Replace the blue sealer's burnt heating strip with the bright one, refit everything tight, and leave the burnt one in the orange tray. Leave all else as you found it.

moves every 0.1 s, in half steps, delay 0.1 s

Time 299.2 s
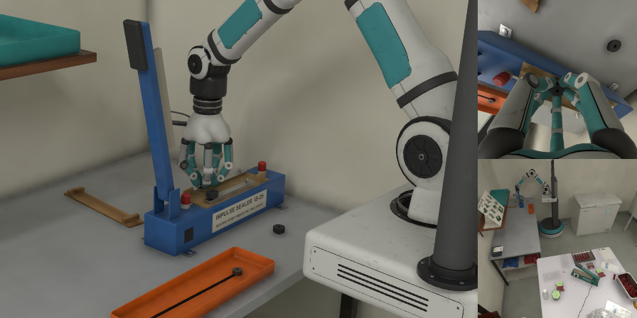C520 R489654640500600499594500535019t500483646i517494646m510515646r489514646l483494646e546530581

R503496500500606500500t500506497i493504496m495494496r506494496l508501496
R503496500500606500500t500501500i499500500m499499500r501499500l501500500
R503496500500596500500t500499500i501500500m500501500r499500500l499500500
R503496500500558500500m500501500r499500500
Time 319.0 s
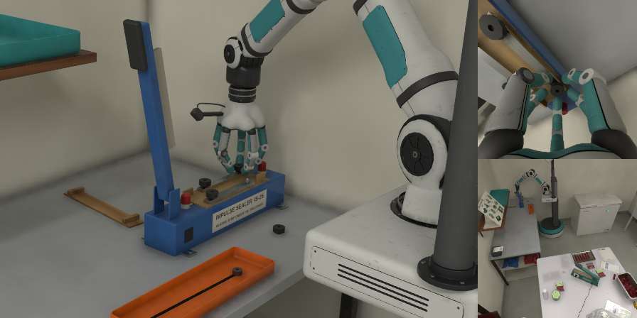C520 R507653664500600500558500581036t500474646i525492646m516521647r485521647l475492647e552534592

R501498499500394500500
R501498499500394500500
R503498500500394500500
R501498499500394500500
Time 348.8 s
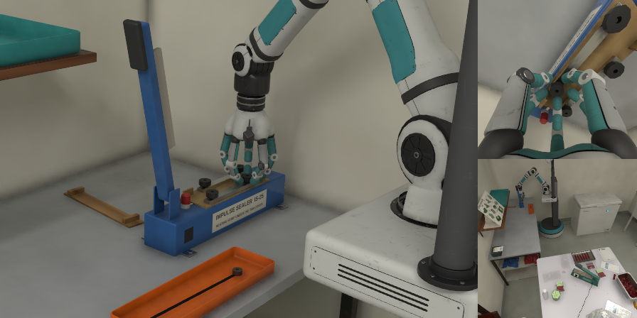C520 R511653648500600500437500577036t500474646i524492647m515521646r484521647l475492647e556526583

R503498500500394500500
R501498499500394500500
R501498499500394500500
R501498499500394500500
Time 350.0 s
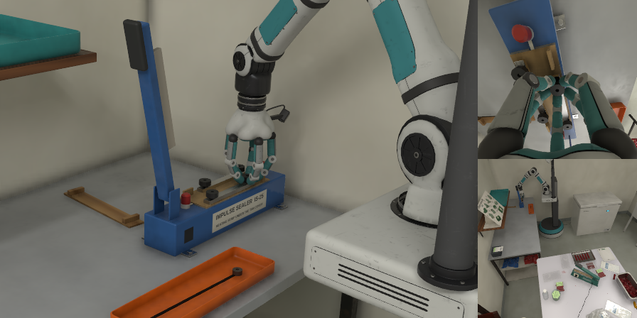C520 R511653648500600500482500402023t500480647i518494647m511516647r489515648l482494648e556526583

R501500499500602500500t500512494i486505491m492487491r509488491l515506491
R501498499500606500500m492488492r507488492l514505492
R501498499500606500500l514504492
R501496499500606500500
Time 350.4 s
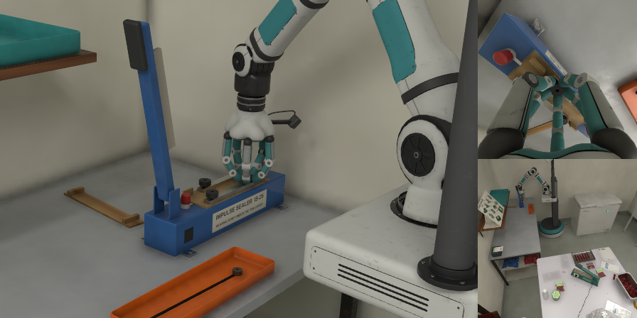C520 R511653648500600500428500431020t500481646i517494646m510514646r491514646l483495646e556526583

R501496499500606500500
R501498499500606500500
R501496499500606500500
R501496499500606500500
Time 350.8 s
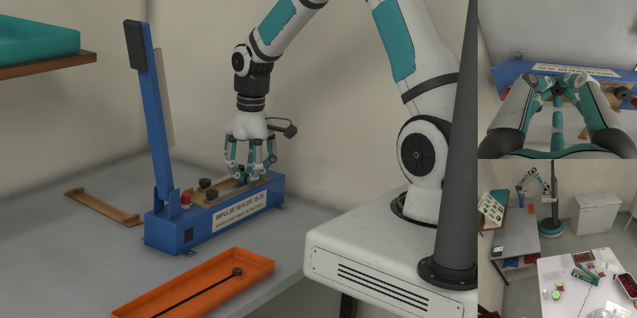C520 R511653648501600500400501502020t500481646i517494646m510515646r490514646l483495646e556526583

R501496499500606500500
R501496499501604501500
R501496499501604501500m494488493r506488493
R501496499500606503500
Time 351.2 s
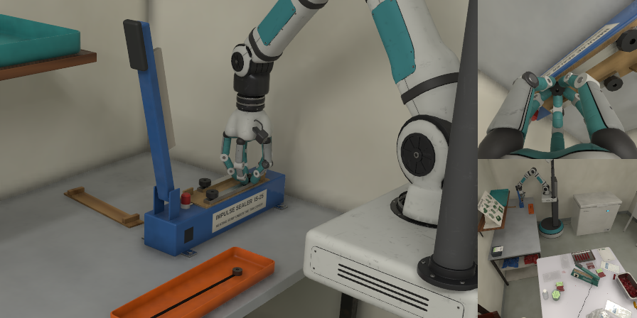C520 R511653648501600500430501572020t500481646i517494646m510515646r490514646l483495646e556526583

R501496499499606501500
R501496499500606500500
R501496499500606500500
R500496497500606500500
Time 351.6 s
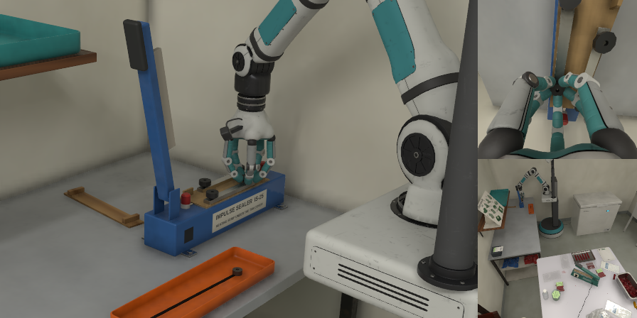C520 R511653648501600500501500600020t500481646i517494646m511515646r490514646l483495646e556526583

R501496499500606500500i487506492r505487493l514503492
R501496499501606501500
R501496499501606501500
R501496499500606500500
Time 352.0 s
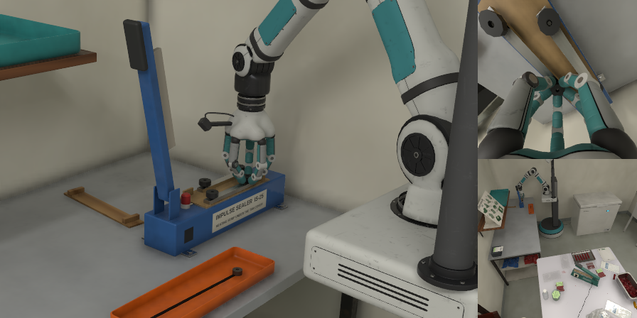C520 R512653648500600500571500570020t500482646i517494646m510515646r490514646l484494646e556526583

R500496500500606500500
R500496500500606500500
R501496499501606501500t500508496i489504494m496489495r504490495l511503494
R501496499501606501500t500503499i496502498m498496498r502496498l504501498
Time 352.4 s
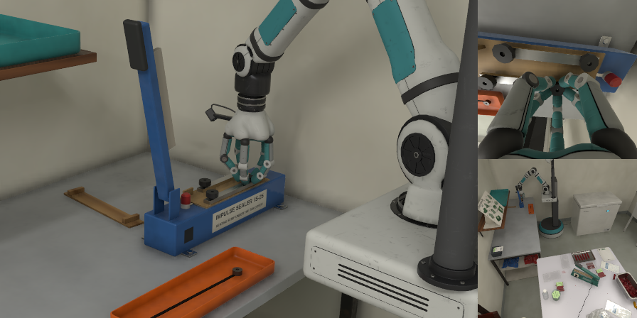C520 R511653648500600500600500500020t500482646i517495646m510515646r490514646l484494646e556526583

R501496499500604500500t500499500i501500500m500500499r500501500l499500500
R500498500500578500500m500501500
R501498499500536500500r499500500
Rt500499500i501500500m500501500r499500500l499499500
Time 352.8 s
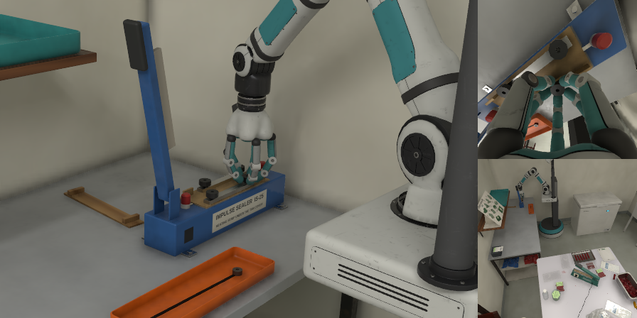C520 R511653648500600500576500435023t500480647i519494647m512516646r490516647l482494647e556526583

Rt500497499i502499499m501502499r498501499l498499499
R503498500500500500500t500494500i506498500m503504500r495505500l494498500
R503498500500484500500l494498500
R501498499500444500500
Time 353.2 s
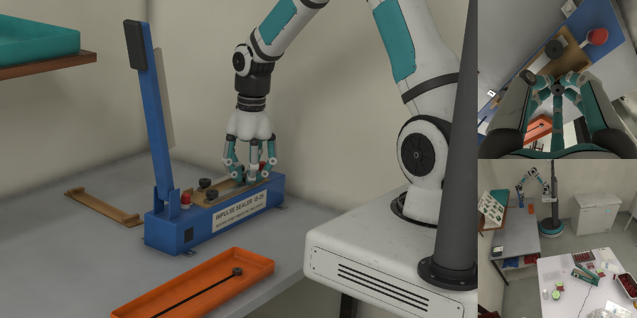C520 R511653648500600500573500432028t500477646i521493646m512518646r488518646l480493646e556526583

R501498499500410500500t500499500
R501498499500396500500m501501500
R503500500500394500500
R503500500500394500500
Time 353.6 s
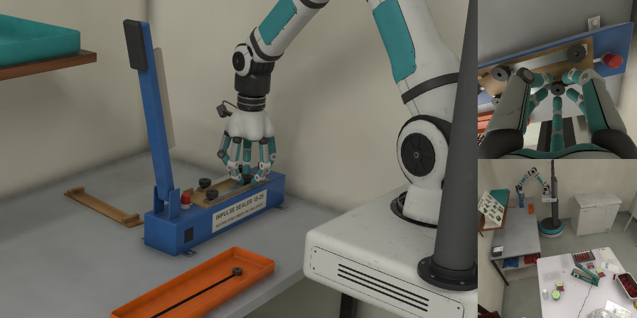C520 R511653648500600500598500482036t500474646i525492647m514521646r485521647l476492646e556526583

R501498501500396500500
R500498500500396500500
R501498499500394500500
R501498499500394500500
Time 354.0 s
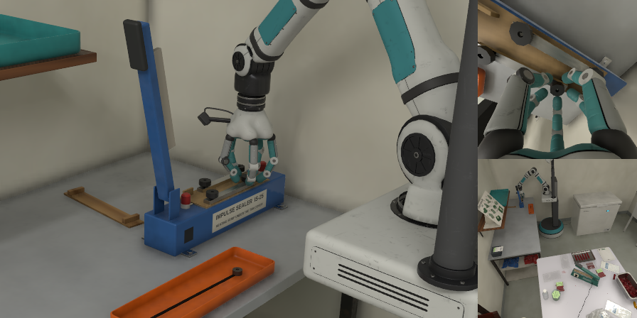C520 R511653648500600500583500556036t500474646i525492647m515521646r485521647l476492646e556526583

R503498500500394500500
R503498500500394500500
R503498500500396500500
R501498499500396500500
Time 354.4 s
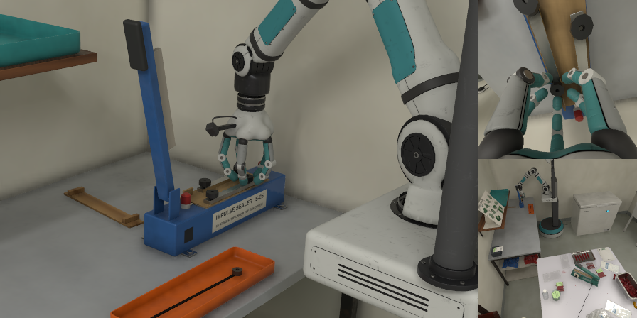C520 R511653648500600500519500598036t500474646i525492647m515521646r485521647l476492646e556526583

R501498499500394500500
R501498499500394500500
R503498500500394500500
R503500500500394500500
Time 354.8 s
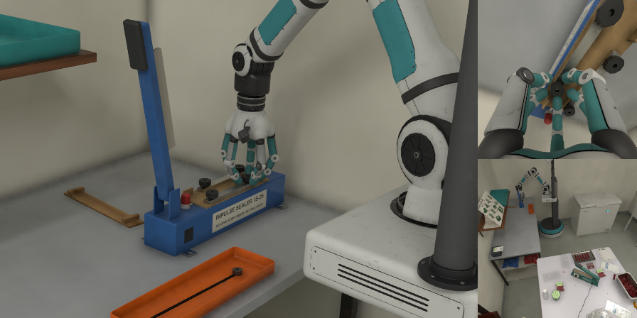C520 R511653648500600500445500583036t500474646i525492647m515521646r485521647l476492646e556526583

R501500499500394500500
R501498499500396500500
R501498499500396500500
R503498500500394500500
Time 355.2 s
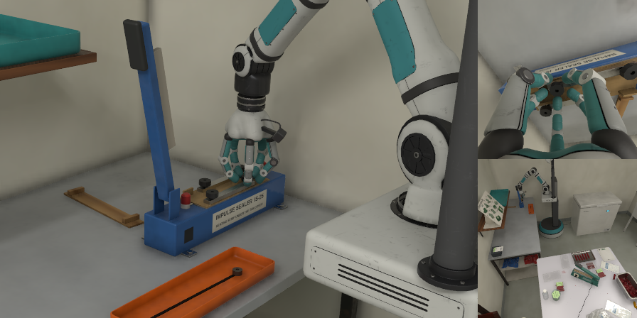C520 R511653648500600500402500520036t500474646i525492647m515521646r485521647l476492646e556526583

R503498500500394500500
R500498500500394500500t500502500i497501500m499498500r502497500l502501500
R500498500500394500500t500506500i494502500m497495500r504494500l505502500
R501498499501394501500t500509500i491503500m495492500r503495500l508503500
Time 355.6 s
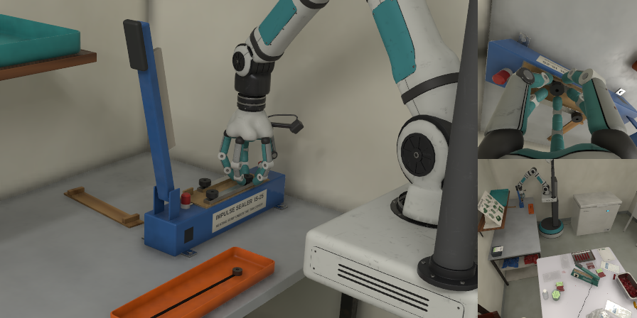C520 R511653648500600500416500445035t500474646i525492647m515521646r485521647l476492646e556526583

R503498500501396501500t500504500i495502500m497496500r504495500l504501500
R503498500500398500500t500505500i495502500m497496500r504495500l505502500
R501498499500456500500t500502499i497500498m498498498r502497498l502501498
R501498499500540500500t500506497i490502495m495493496r505494495l508503496
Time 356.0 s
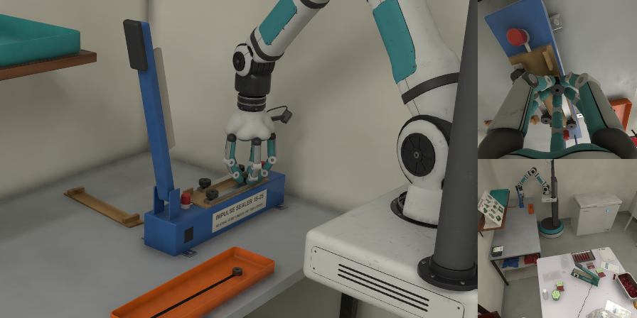C520 R511653648500600500478500402022t500481647i519495647m511516647r489515648l481494647e556526583

R501500499500592500500t500509495i485504492m492489493r508490492l513504493
R501498499500604500500t500508496i488504493m493491494r506491494l511503494
R501498499500606500500t500508496i487504493m492491494r506491494l512502494
R501498499500606500500t500509495i486504492m491490493r507490493l513502493
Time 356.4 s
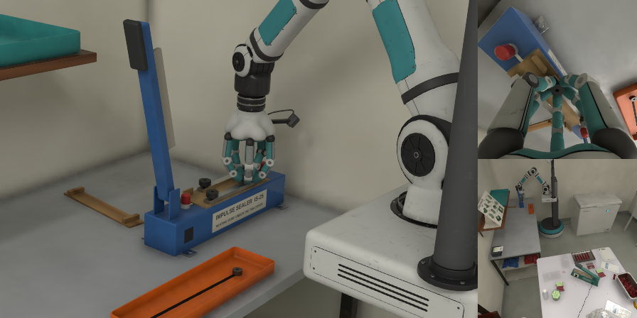C520 R511653648500600500435500424019t500482646i518495647m511514646r490514646l482495646e556526583

R501496499500606500500t500510495i485504492r508489493l514502493
R503496500500606500500r508490493l514503492
R503496500500606500500
R501496499500606500500l514502492
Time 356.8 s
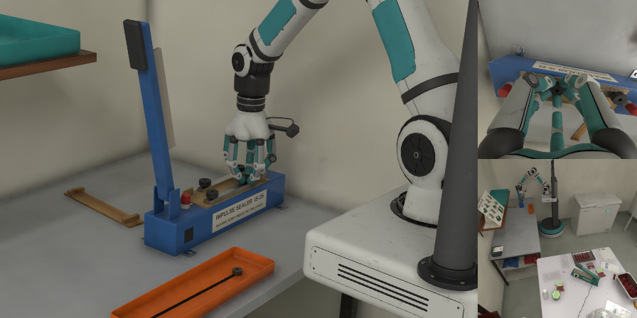C520 R511653648500600500400500492019t500482646i517495646m510514646r489514646l482495646e556526583

R501496499500606500500
R501496499500604500500
R501496499500604500500
R501496499501606501500
